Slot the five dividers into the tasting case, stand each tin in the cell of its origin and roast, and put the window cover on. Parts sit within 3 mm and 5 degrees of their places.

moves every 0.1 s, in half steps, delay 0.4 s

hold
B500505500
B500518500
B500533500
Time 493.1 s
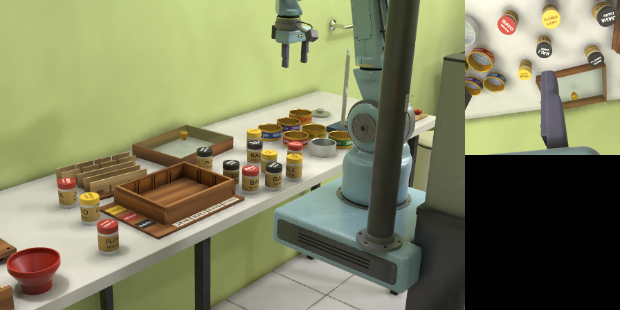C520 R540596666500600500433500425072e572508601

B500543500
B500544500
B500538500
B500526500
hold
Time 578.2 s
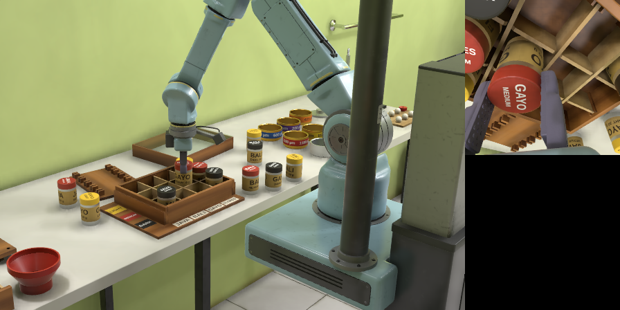C520 R474656623500600500506500400043e515535611

R500496500
R500478497
R504458498
R517442514
R531436535
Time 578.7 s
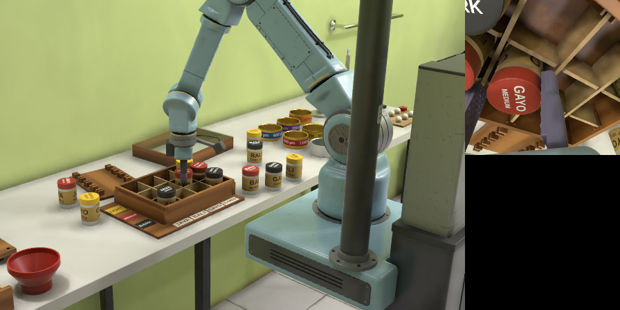C520 R474660623500600500506500400055e513538612

R550454559
R564478577
R570494585
R572498583
R570500585
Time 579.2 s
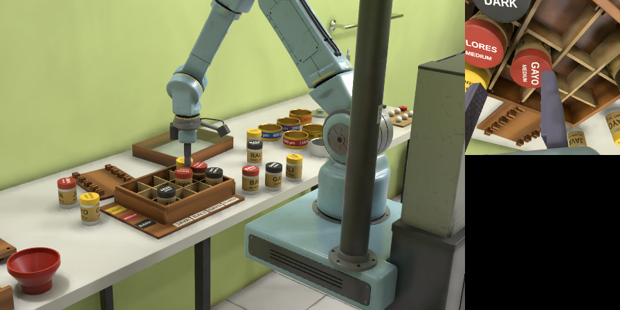C520 R478648626499600500506500400055e522530610

R569500586
R570500585
R572500583
R572500586
R569502584
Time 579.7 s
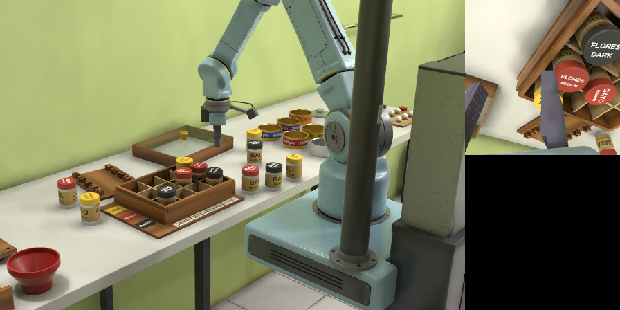C520 R497645649499600500506500400055e538529621

R562508573
R546516558
R528526535
R513530516
R505520504
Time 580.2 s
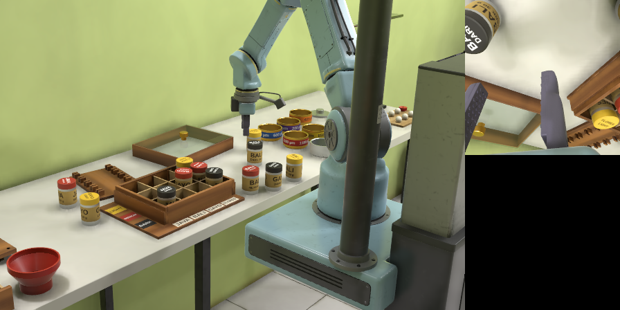C520 R516646673500600500506500400055e552533632

hold
R498500499
hold
R499502502
R496512505
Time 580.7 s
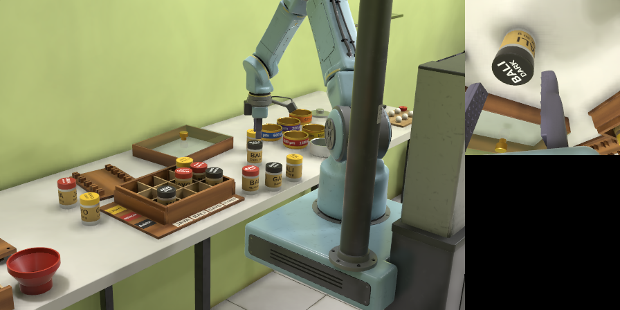C520 R523651682500600500506500400055e555538638

R492526509
R492540509
R495544506
R498536506
R499522507
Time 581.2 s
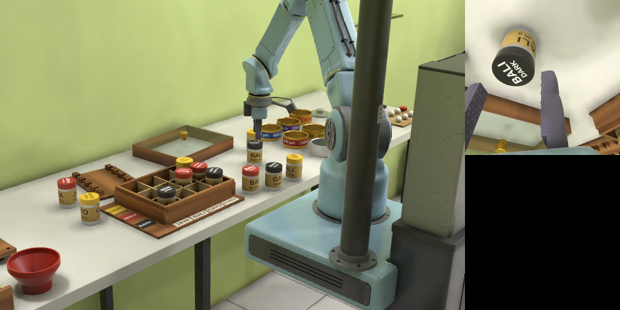C520 R523652682500600500505500400055e555539639

R501508506
hold
hold
R500500500500500500489
hold
